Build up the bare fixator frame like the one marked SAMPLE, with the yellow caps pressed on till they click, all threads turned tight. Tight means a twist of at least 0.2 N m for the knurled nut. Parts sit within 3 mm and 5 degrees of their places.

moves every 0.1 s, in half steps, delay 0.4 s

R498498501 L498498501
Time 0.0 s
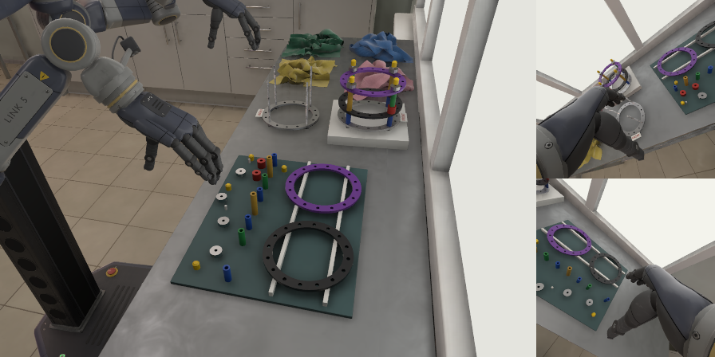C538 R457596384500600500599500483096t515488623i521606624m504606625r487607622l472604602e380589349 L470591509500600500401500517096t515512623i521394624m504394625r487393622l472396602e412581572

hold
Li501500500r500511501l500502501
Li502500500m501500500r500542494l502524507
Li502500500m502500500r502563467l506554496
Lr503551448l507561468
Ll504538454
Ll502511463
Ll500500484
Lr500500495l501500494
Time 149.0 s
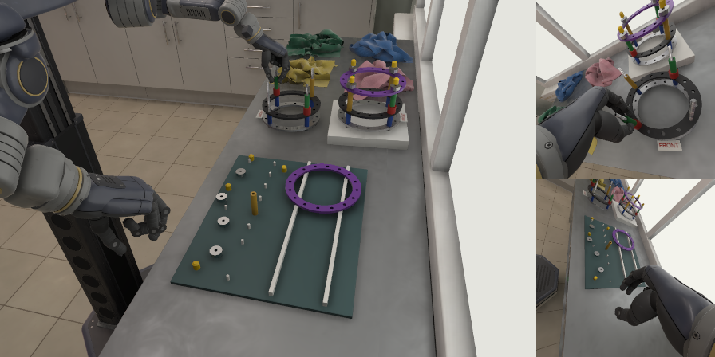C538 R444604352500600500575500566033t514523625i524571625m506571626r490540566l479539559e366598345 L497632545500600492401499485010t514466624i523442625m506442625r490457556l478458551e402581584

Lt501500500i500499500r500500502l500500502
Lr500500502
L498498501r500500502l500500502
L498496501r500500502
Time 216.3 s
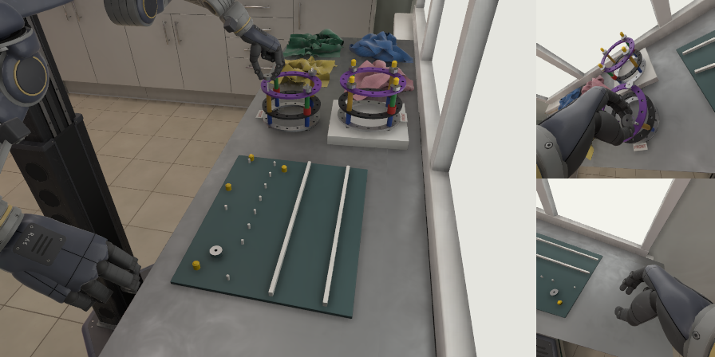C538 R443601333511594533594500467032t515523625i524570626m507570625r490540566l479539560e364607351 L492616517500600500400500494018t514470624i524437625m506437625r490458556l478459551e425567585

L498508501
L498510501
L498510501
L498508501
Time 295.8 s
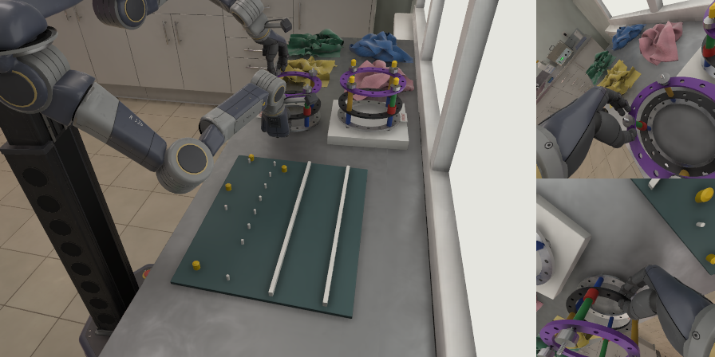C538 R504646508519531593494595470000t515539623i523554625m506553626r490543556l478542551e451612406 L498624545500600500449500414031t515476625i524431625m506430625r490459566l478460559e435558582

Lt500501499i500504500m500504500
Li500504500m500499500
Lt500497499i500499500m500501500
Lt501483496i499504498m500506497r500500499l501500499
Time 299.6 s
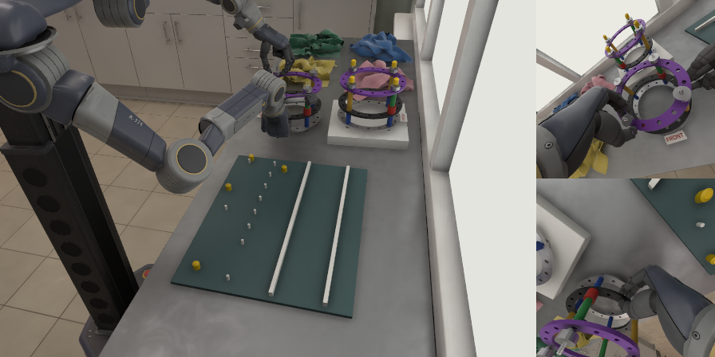C538 R504646508519531593494595470000t515539623i523554625m506553626r490543556l478542551e451612406 L498625545500600499401500512030t517475624i524430625m505430625r490459558l478459553e407553589

Lr500500502
Lt499503500i500498500m501497500r500500502
L499498498502498499500r500500502l501500501
L499496498502496499500r500500502
L497494497500492500500
L497494497500484500500
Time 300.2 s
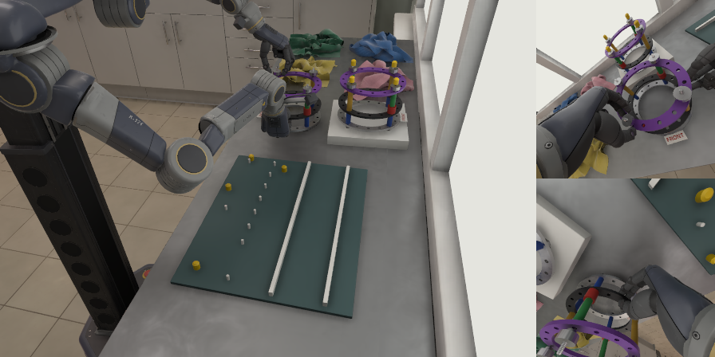C538 R504646508519531593494595470000t515539623i523554625m506553626r490543556l478542551e451612406 L498625545500600499401500512030t515476624i524431625m506431625r490460564l478461558e407553589

L497492497500472500500e514494498
L497494497500454500500e527496497
L497496497500436500500
L498498496500424500500e567508489
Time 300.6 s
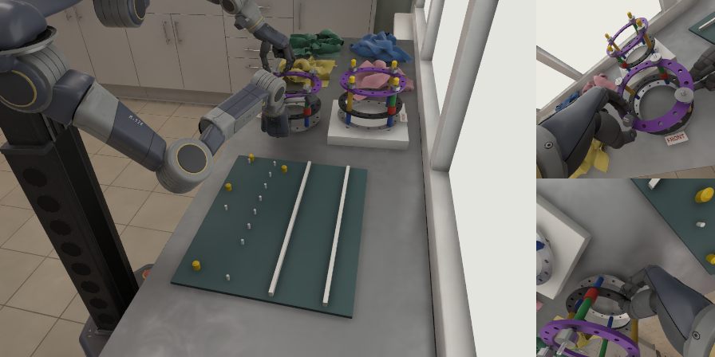C538 R504646508519531593494595470000t515539623i523554625m506553626r490543556l478542551e451612406 L498624545500600500400500509035t515478624i524429625m507428625r490460566l479461559e408553589

L501498497500420500500
L499500498500430500500e579506475
L497502497500446500500
L497502497500466500500
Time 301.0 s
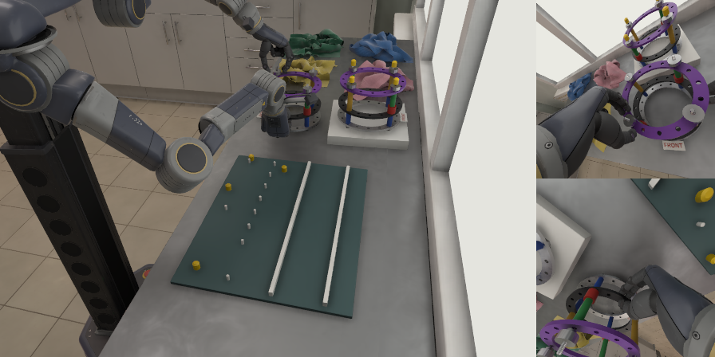C538 R504646508519531593494595470000t515539623i523554625m506553626r490543556l478542551e451612406 L498624545500600500403500475035t515478624i524429625m507428625r490460566l479461559e413553588

L497500499500486500500
hold
hold
hold
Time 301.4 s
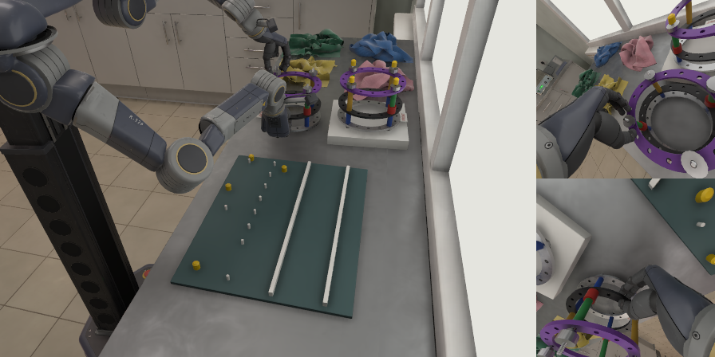C538 R504646508519531593494595470000t515539623i523554625m506553626r490543556l478542551e451612406 L498624545500600500428500431035t515478624i524429625m507428625r490460566l479461559e428554585

Rt500525489i499491497 Lt500495500i500504500m500504500
hold
Lt500495500i500504500m500504500
Lt500496500i500504500m500504500
Lt500496500i500504500m500504500
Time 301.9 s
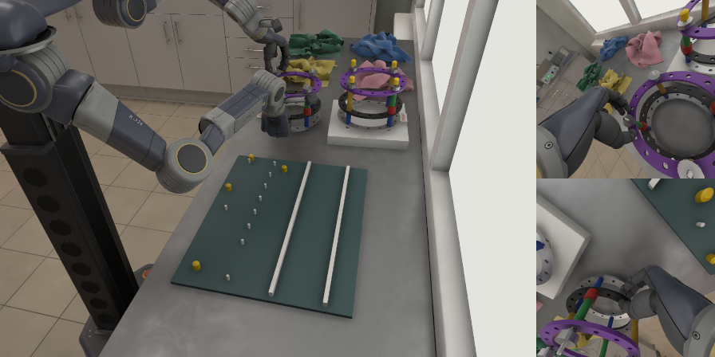C538 R504646508519531593494595470000t515539623i523554625m506553626r490543556l478542551e451612406 L498624545500600499432500426035t515478624i524429625m507428625r490460566l479461559e430555584

Li500504500m500504500
Lt500501500i500504500m500504500
Li500504500m499500500
Lt500499500i499500500
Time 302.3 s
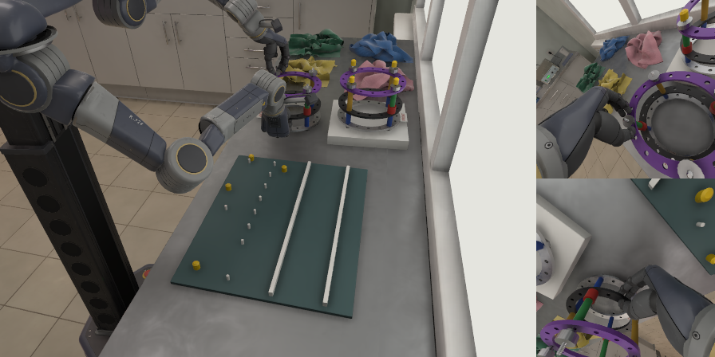C538 R504646508519531593494595470000t515539623i524553625m506553626r490543556l478542551e451612406 L498624545500600499432500427025t515473624i524433625m507433625r490460566l479461559e430555584

Lt501485496i499505498m499505498r500500499l500500499
Lt502475492i498510496m500511496r500500497l500500497
Lt502484495i499507497m500508497
L497500499502510499500t502482494i499509497m500508496r500500497
L497500499502528499500t503479493i499510497m500510496r500500497l501499498
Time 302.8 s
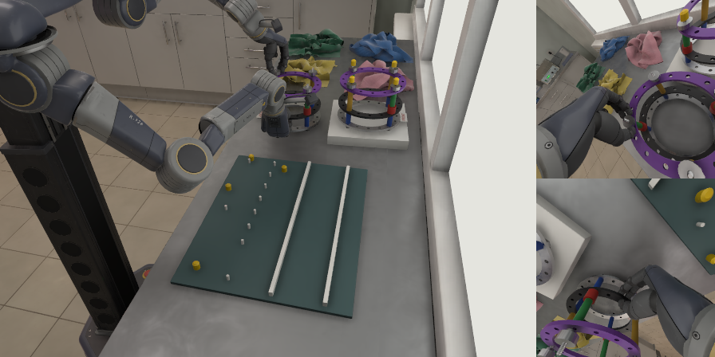C538 R504646508519531593494595470000t515539623i524553625m506553626r490543556l478542551e451612406 L498624545500600499432500427022t515473624i524438626m506435625r490460566l479461559e430555584

L497500499500540500500t502477492i498511497m500510496l501499498e463496511
L499500498500546500500t501476491i498512496m500511496r500500497l501499498
L498500496500546500500t500473489i498514495m500512495r500499497l500500498
L498500496500546500500t499470488i498516494m500513495l500500498e460492508
